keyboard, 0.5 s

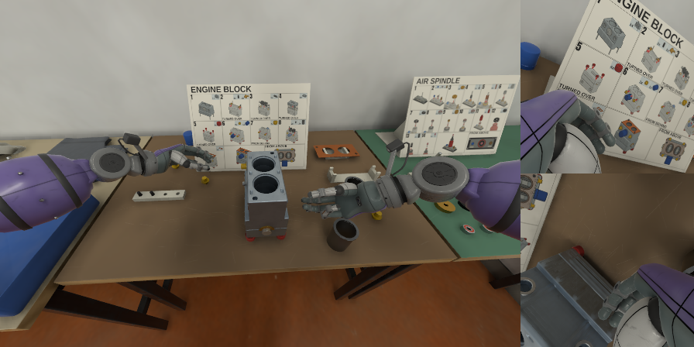R 116 324 241, -100 0 -6, -1 97 26, 38, tips 15 20 124, 24 73 125, 6 73 126, -10 40 66. L -163 347 395, 90 43 4, 13 -17 -98, 36, tips 15 -21 124, 23 -72 125, 6 -72 125, -10 -40 66. Base. Head 0 45. Camera 1266, 0 71 71, 100 0 0

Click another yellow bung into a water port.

R> d1 s7 L> a52 f15 w32 k2 q1 j20 x1
